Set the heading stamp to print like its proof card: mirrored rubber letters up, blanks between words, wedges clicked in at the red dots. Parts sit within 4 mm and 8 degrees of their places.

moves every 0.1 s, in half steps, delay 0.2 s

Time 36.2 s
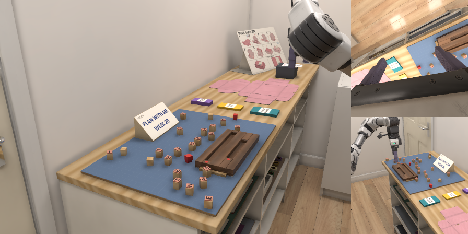C521 R603558520499600500433500426110e578525437

hold
B503503504
B510510515
B520520529
B529529542
B534536550
B536538554
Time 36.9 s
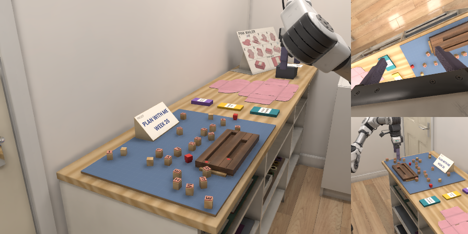C521 R586558512499600500439500421110e567525428

B534536552
B530531545
B523524534
B513514520
hold
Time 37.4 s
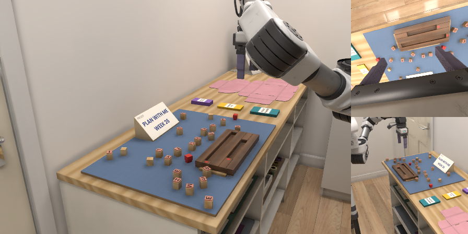C521 R548558489500600500453500412110e544525403

hold
hold
hold
hold
hold
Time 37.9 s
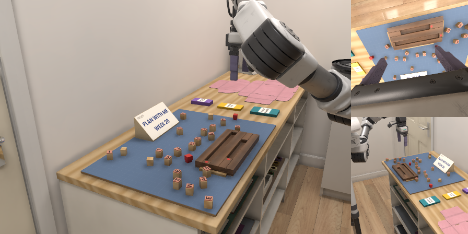C521 R546558487499600500454500411110e543525401

hold
R494506511500494500460
R484514526500486500460
R473538551500474500460e465518546
R460562571500464500500e451530564
R451578588500458500460e442544579
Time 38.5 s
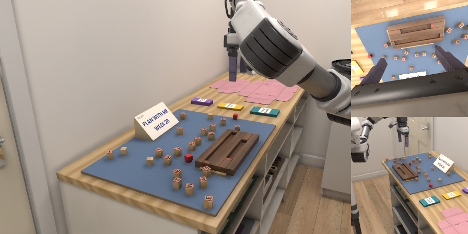C521 R544560491499600500460500408110e540525405

R448580594500454500460e454532582
R450578596500452500460e466520584
R448570594502452502468e468530584
R451560586502456502500e469546578
R459552573502462502500e478538570
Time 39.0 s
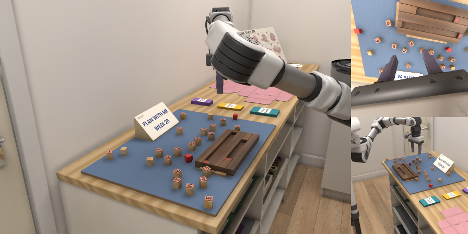C521 R531579513501600499499499400041e529534427

R470536552502472502500
R481520534502482502500
R490508515
hold
hold
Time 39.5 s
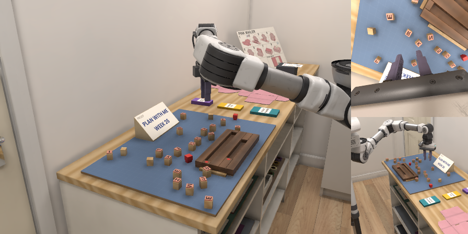C521 R523589528500600500525500403031e525539439

hold
R492506511500494500500
R484514528500484500500
R468530552500472500500
R455542574500460500500
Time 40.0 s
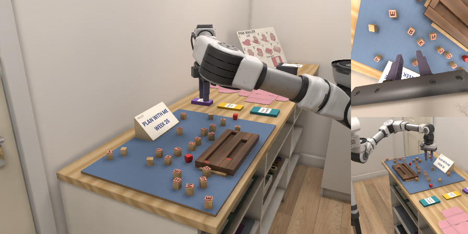C521 R521591530500600500530500405031e525540441

R445552589500452500500
R440554593500450500500
R445560587502452502500
R453562576502458502500
R466548554502470502500
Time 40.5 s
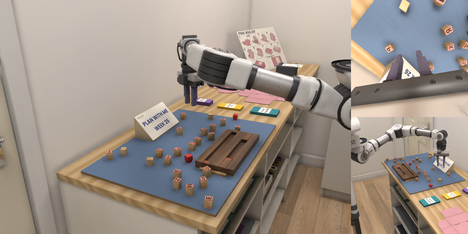C521 R508603552501600500565499424031e526547464

R477530533502482502500
R488514514502490502500
R497504506
hold
R500500500
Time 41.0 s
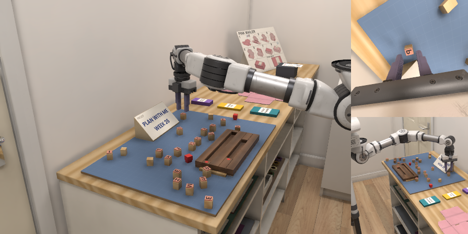C521 R503611560500600500576500435031e528552473

R500502500
R500516500500498500500
R500530500500496500500
R498532500
R500524500
R500512500
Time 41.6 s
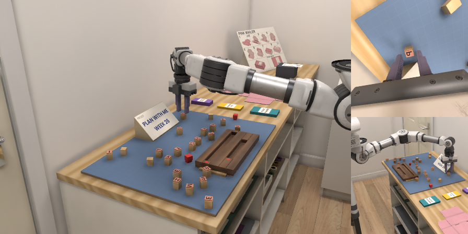C521 R503615560500600500577500437031e527555473

hold
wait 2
R500498500500500500469
hold
R500500500
hold
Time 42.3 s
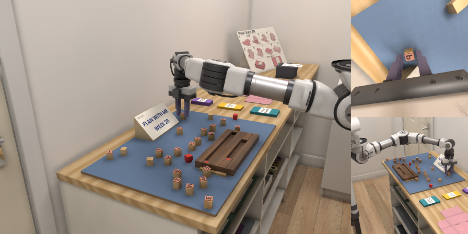C521 R502617560500600501577501437031e527555473

hold
hold
R500486500
R500462500
R505446495
R515450482500498500500
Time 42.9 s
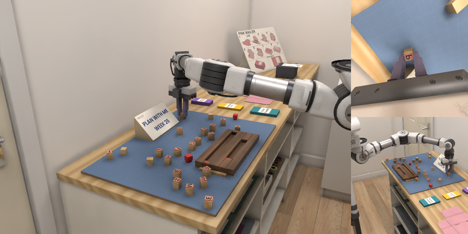C521 R502615560500600501577501437019e528554473

R532464460500496500500
R553474437500494498500
R568482419500492498500
R576490408498490498500
R581498402498490498500
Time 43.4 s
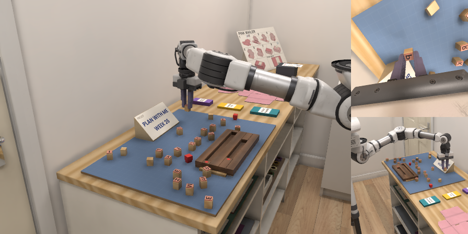C521 R511605550499600501579501439019e525546458

R583500401500490498500
R583500401500490498500
R583500403498490498500
R580504408498492498500e509498422
R572506419500492498500e504520428
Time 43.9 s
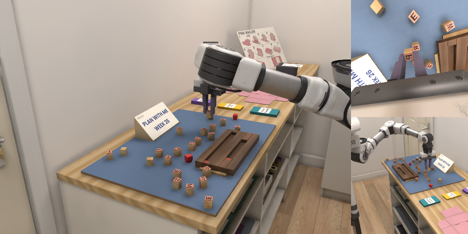C521 R531604525499600501584501447019e526539433

R556508435500494498500e504522444
R536510457e505512464
R520508477498498500500
R509504491
R502502498
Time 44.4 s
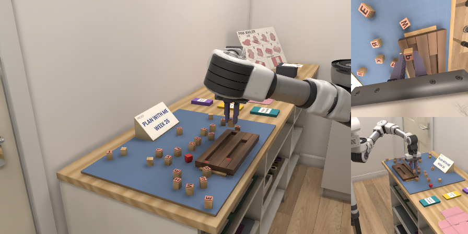C521 R546606508500600501587501451019e527542420

hold
hold
R500514500
R500526500
R500528500
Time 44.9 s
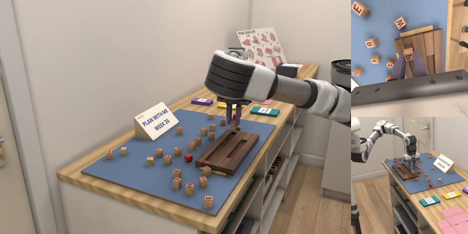C521 R546608508500600500587501451019e527542420

R500522502
R500518502
R500516500
R500512500
R500510500
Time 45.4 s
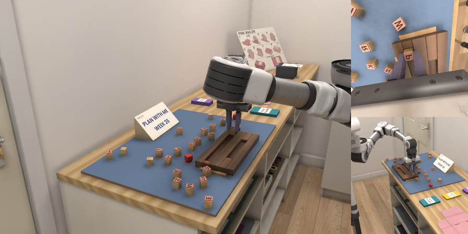C521 R546613508499600500587501451019e526545421

hold
hold
hold
hold
R500502500500500500512
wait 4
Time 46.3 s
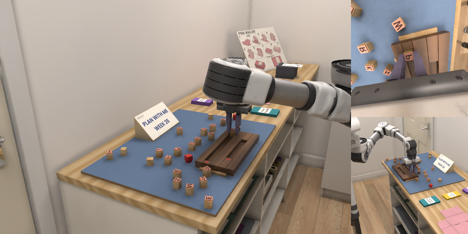C521 R546615508499600500587501451022e526545421

hold
R500488500
R500470500
R492462497
R479468489500502500500
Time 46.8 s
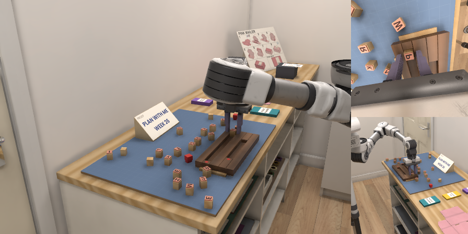C521 R546612508499600500587501451031e526544421

R453482475500508500500
R423494457500514500500
R401500443500516500500
R390502436500518500500
R386502433500518500500
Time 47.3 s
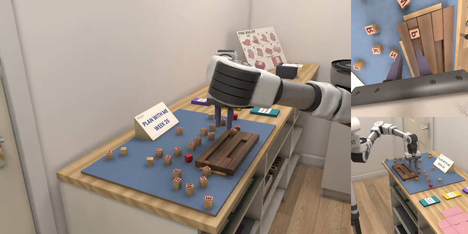C521 R532608500500600500583501444031e529545410

R384502433500520500500
R390504438500518502500
R401510443498516502500
R424514455498514502500
R450518471
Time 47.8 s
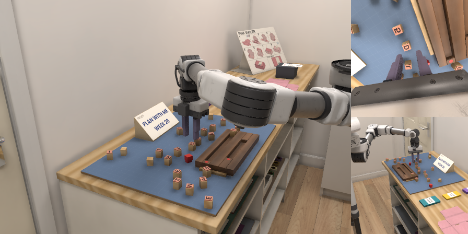C521 R503608483500600500573500432031e533551398

R472514484500504502500
hold
hold
hold
hold
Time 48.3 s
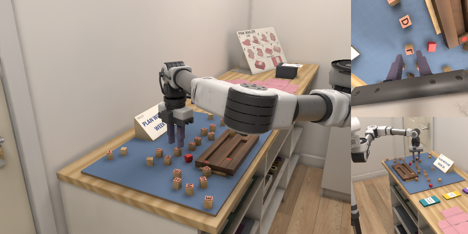C521 R496611478499600500570500429031e534553397

hold
R500500502
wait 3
R502516500
R502532500
R500534500500502498500
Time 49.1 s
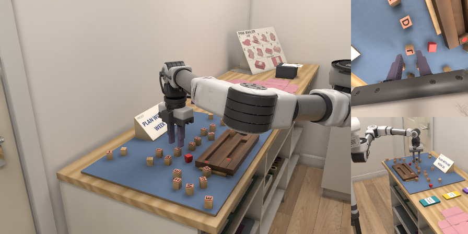C521 R496611479499600500570501429031e534553397

R500524500
hold
hold
hold
R500500500500500500469
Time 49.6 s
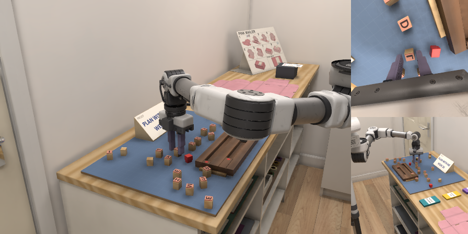C521 R496617479500600500570500428031e533556397

hold
hold
hold
hold
hold
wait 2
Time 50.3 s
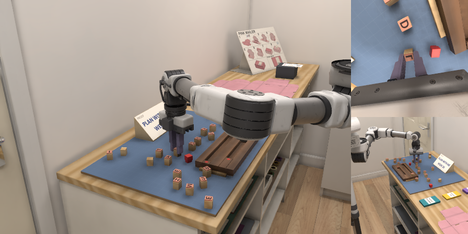C521 R496617479500600500570500428019e533556397

R500486500
R498460500
R506446503500498500500
R519450509500496500500
R543462522500492500500
R572472536500488500500
R596482548500484500500
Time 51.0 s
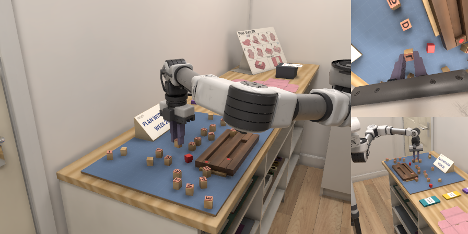C521 R499607480500600500571500430019e534550398

R605492555500482500500
R609498558500480498500
R611500558500480498500
R606502553500482498500
R594506548500484498500
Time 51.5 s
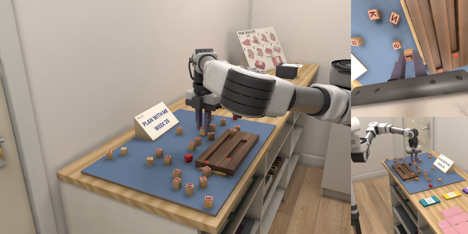C521 R524604494499600500581500441019e532544406

R574510537502486498500
R551512525502492498500
R526508514500496498500
R509504505
hold
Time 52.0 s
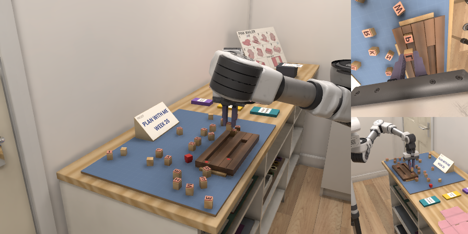C521 R544606504500600501587500451019e529541415

R500500500
hold
R500506500
R498520500500500502500
R500528502
R500524502
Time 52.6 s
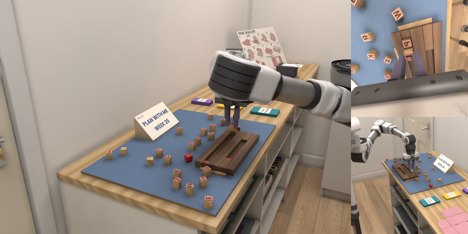C521 R544608504501600501587500451019e528542416

R502518502
R502516500
R502514502
R500512502
R500508502
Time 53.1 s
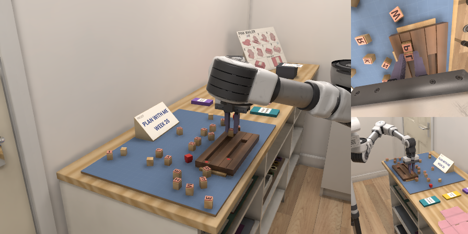C521 R544613504500600500587500451019e527544417

hold
hold
R500500500500500500512
hold
hold
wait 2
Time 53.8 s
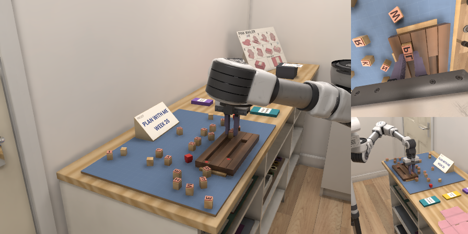C521 R544615505500600500587500452019e527544417

hold
R500498500
R500482500
R498464500500502500500
R487464492500510500500
R472476482502520500500
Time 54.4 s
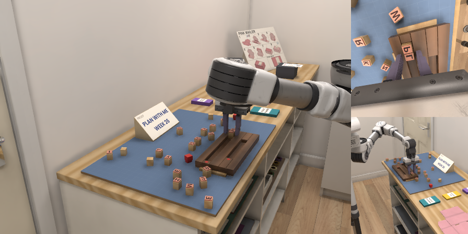C521 R544612505500600500587500451031e528543417

R445488462500542500500
R421496446500562500500
R406500436500574500500
R399502431500578500500
R397502431500582502500
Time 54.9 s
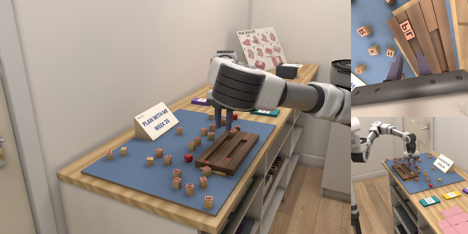C521 R531607496500600501565500424031e531548404

R397502429500582502500
R397500429500582502500
R399502431500582502500
R406508438500576502500
R419514446498564502500
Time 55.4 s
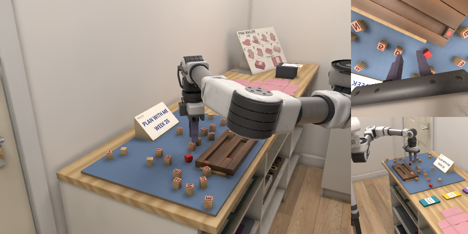C521 R505608477500600501499501400031e536556392

R443516462498546502500
R465516477500530502500
R483510490
hold
R500500500
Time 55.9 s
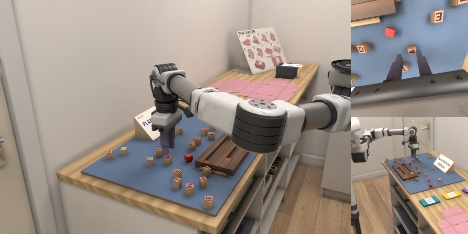C521 R489611466500600500456500410031e537560390

hold
R500502500
R500516500
R500530500500498500500
R500532500
R500522500500498500500
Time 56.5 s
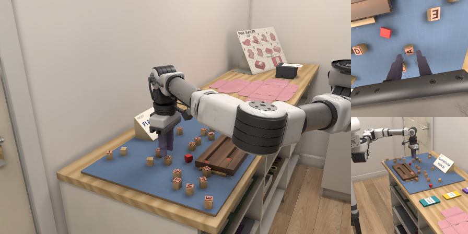C521 R489613466499600500456500410031e537561390

R502512500
hold
hold
hold
R500500500500500500469
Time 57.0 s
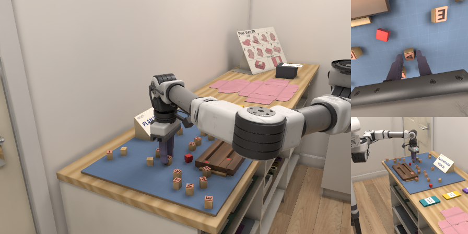C521 R489617466499600500458500409031e537563390

hold
hold
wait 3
R500486500
R500460500
R506446503500496500500
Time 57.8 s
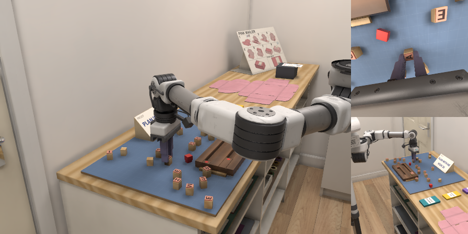C521 R489617466499600500458500409019e537562390

R517450510500486500500
R539462524500468500500
R563472541500448500500
R583482552500432498500
R594494560500424498500
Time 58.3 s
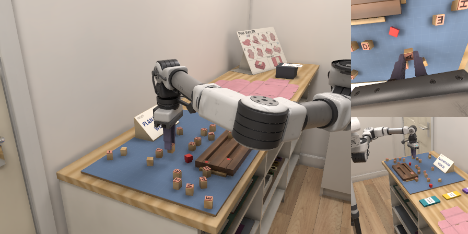C521 R495606469499600500473500404019e537555391

R598498562500420498500
R598500562500420500500
R598500560500420500500
R598500560502418498500
R593502560502422498500
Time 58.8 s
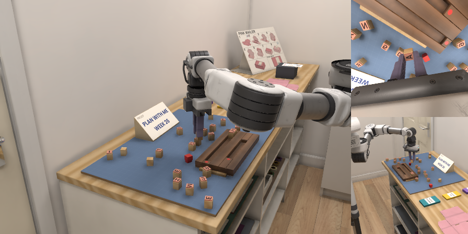C521 R519604485499600499540500408019e534547398

R583506554500430498500
R567510542500446500500
R545510527500462500500
R524508514502478500500
R509504507
